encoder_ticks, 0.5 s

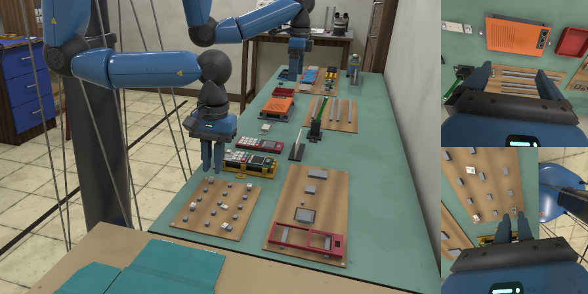R joints -10 -16 111 0 -95 -82, 330 -170 42, 0 0 -100, -100 -4 0, 18. L joints 27 4 109 0 -112 -27, 407 383 137, 0 0 -100, 0 100 0, 94. Torso joints 775. Base. Camera 608 -871 440, -31 85 -42, 93 35 2
1932,1864,3310,2050,971,1112,18,2356,2088,3283,2048,772,1740,94,775,0,0,2048

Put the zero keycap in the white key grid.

1936,1863,3303,2048,979,1111,18,2356,2088,3283,2048,772,1740,94,775,0,0,2048
